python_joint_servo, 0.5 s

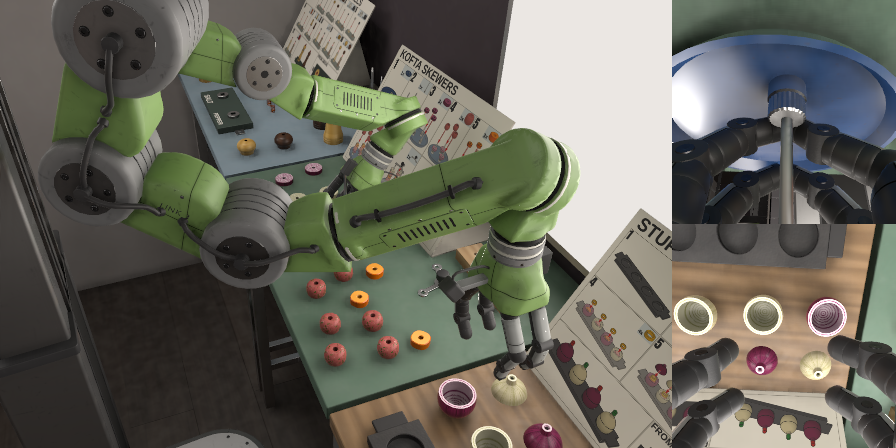R joints 29 -23 71 66 119 150 0, 415 -379 203, 0 0 -100, 0 100 0, 55, tips 18 -36 147, 18 36 147, -18 36 147, -18 -36 147. L joints -6 24 31 13 134 132 -135, 429 153 37, -59 3 -81, -5 -100 0, 0, tips 18 7 143, 18 -4 142, -18 -5 145, -18 5 145. Torso joints 840. Base. Camera 11 -794 795, 33 73 -59, 91 -42 -1
right.servo_j([0.499, -0.401, 1.242, 1.143, 2.070, 2.612, -0.006])
right.gripper.move(0.055)
right.move_thumb(0.018, -0.036, 0.147)
right.move_index(0.018, 0.036, 0.147)
right.move_middle(-0.018, 0.036, 0.147)
right.move_ring(-0.018, -0.036, 0.147)
left.servo_j([-0.104, 0.423, 0.539, 0.230, 2.333, 2.303, -2.360])
left.gripper.move(0.000)
left.move_thumb(0.018, 0.007, 0.143)
left.move_index(0.018, -0.004, 0.142)
left.move_middle(-0.018, -0.005, 0.145)
left.move_ring(-0.018, 0.005, 0.145)
torso.move(0.840)
base.move(0.000, 0.000, 0.000)

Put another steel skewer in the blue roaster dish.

right.servo_j([0.297, -0.326, 1.241, 1.033, 2.126, 2.540, -0.257])
right.gripper.move(0.020)
right.move_thumb(0.018, -0.022, 0.147)
right.move_index(0.018, 0.022, 0.147)
right.move_middle(-0.018, 0.022, 0.147)
right.move_ring(-0.018, -0.023, 0.147)
left.servo_j([-0.103, 0.491, 0.522, 0.245, 2.253, 2.416, -2.437])
left.gripper.move(0.056)
left.move_thumb(0.018, 0.036, 0.146)
left.move_index(0.018, -0.036, 0.146)
left.move_middle(-0.018, -0.036, 0.147)
left.move_ring(-0.018, 0.036, 0.146)
torso.move(0.841)
